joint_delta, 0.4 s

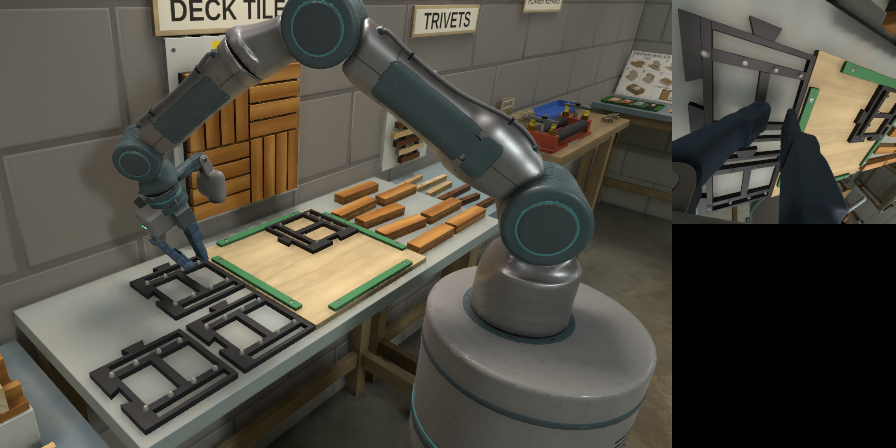R joints -29 49 82 -21 63 -136, 589 219 65, -3 -38 -93, -5 -92 38, 19. Torso joints 196. Base. Camera -194 740 582, 58 -69 -43, -75 -66 5

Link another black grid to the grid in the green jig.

R490513493489486490500 B500500500
